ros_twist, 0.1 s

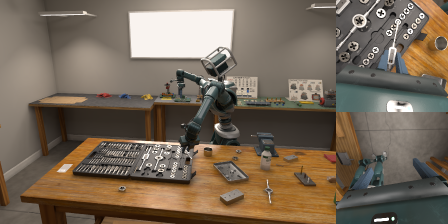R 301 -368 241, 0 1 -100, 0 -100 -1, 110. L 371 546 114, 13 -50 -85, -97 -24 -1, 20. Base. Camera 561 1857 756, -6 -95 -29, -100 7 -1

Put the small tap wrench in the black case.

right_twist: {linear: {x: 0.000, y: 0.000, z: 0.000}, angular: {x: 0.00, y: 0.00, z: 0.00}}
right_gripper: {position: 0.110}
left_twist: {linear: {x: 0.036, y: -0.085, z: -0.029}, angular: {x: 0.00, y: 0.01, z: -0.69}}
left_gripper: {position: 0.000}
cmd_vel: {linear: {x: 0.000, y: 0.000}, angular: {z: 0.00}}
